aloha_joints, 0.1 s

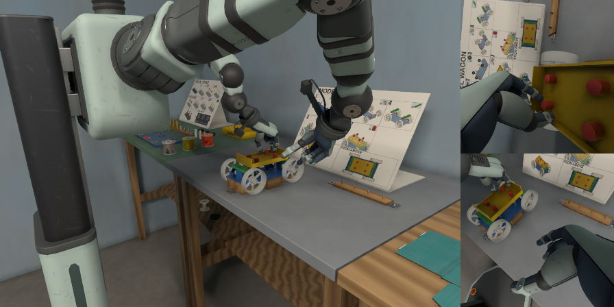R joints 146 69 13 120 29 -28 -33, 363 -233 156, -50 59 -63, 86 26 -44, 48, tips 12 -2 105, 13 81 105, 5 37 63, -9 34 56. L joints 111 0 52 108 57 33 -21, 489 18 97, 19 31 -93, -86 50 -1, 13, tips 12 -21 105, 13 -57 105, 5 -37 61, -9 -33 55. Torso joints 757. Base. Camera -120 -728 374, 51 81 -28, 84 -54 -4
[1.933, 0.000, 0.911, 1.893, 0.988, 0.582, -0.361, 0.16, 0.012, -0.021, 0.105, 0.013, -0.057, 0.105, 0.005, -0.037, 0.061, -0.009, -0.033, 0.055, 2.548, 1.211, 0.224, 2.087, 0.498, -0.489, -0.582, 0.60, 0.012, -0.002, 0.105, 0.013, 0.081, 0.105, 0.005, 0.037, 0.063, -0.009, 0.034, 0.056, 0.757, 0.000, 0.000, 0.000]

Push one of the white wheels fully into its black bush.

[1.933, -0.001, 0.912, 1.895, 0.989, 0.582, -0.360, 0.19, 0.013, -0.021, 0.105, 0.013, -0.058, 0.105, 0.005, -0.037, 0.061, -0.009, -0.034, 0.055, 2.549, 1.213, 0.222, 2.088, 0.499, -0.488, -0.584, 0.59, 0.012, -0.002, 0.105, 0.013, 0.081, 0.105, 0.005, 0.037, 0.063, -0.009, 0.034, 0.056, 0.758, 0.000, 0.000, 0.000]
